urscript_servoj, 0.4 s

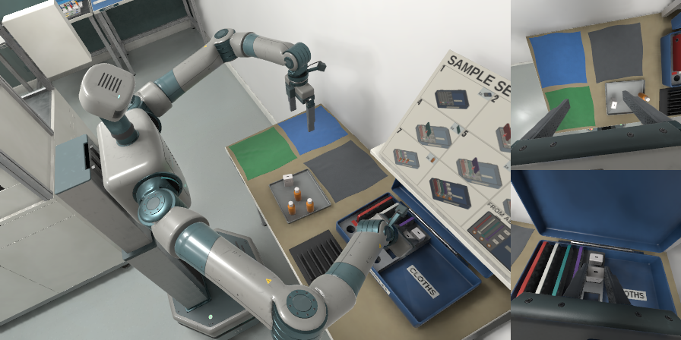R joints 97 67 -120 98 58 -34 48, 717 -490 98, 64 3 -76, 5 -100 0, 39. L joints 99 17 -87 87 98 -96 71, 630 29 269, 0 0 -100, 0 -100 0, 128. Torso joints 707. Base. Camera 239 -775 1078, 13 63 -77, 90 -40 -18
servoj([1.6986, 1.1751, -2.0869, 1.7103, 1.0090, -0.5951, 0.8426]) # right
rq_move(178) # right
servoj([1.7306, 0.3014, -1.5210, 1.5220, 1.7174, -1.6741, 1.2331]) # left
rq_move(0) # left
set_torso([0.707])
set_base([0.000, 0.000, 0.0000])

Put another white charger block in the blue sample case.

servoj([1.6925, 1.1710, -2.0854, 1.7056, 1.0048, -0.5916, 0.8469]) # right
rq_move(255) # right
set_base([0.000, 0.000, 0.0003])
